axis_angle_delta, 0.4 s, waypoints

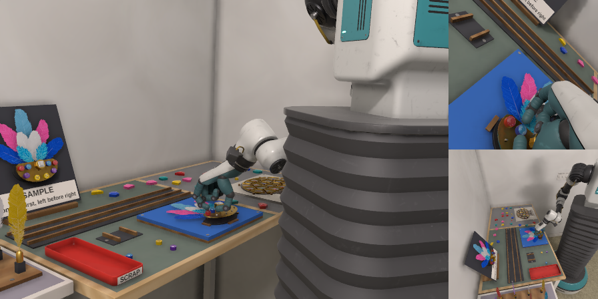R 210 -347 39, 1 0 -100, 74 -67 0, 8, tips 18 30 107, 18 62 108, 6 44 68, -10 41 60, -22 40 54. Base. Camera 499 686 391, -29 -94 -18, -96 28 4

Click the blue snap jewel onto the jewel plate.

position: 0.0 0.0 0.9; gripper: 0.8; thumb: 0.0 0.0 0.0; index: 0.0 0.2 0.0; middle: 0.0 -0.1 0.6; ring: 0.0 0.0 0.3; little: 0.0 0.0 0.3
base: 0.0 0.0 0.0
